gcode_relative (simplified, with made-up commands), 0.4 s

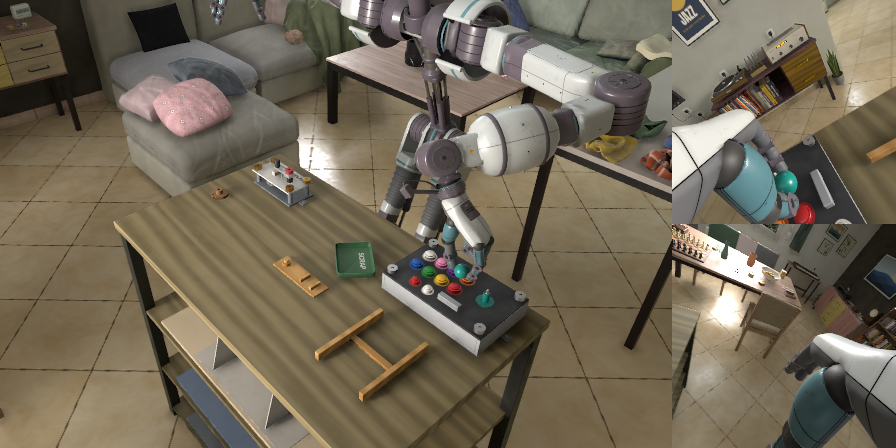R 419 -459 1312, -1 0 -100, 90 -44 -1, 119, tips 21 -14 152, 30 130 154, 6 130 155. L 563 628 1041, 0 0 -100, 7 -100 0, 15, tips 21 -34 153, 23 -83 155, 9 -56 79. Base. Camera 1390 1165 1862, -52 -61 -60, -76 65 0

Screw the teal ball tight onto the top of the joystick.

T2 G91 G1 X-29.9 Y38.8 Z-20.0 A-0.1 B0.3 C6.4 S0.0
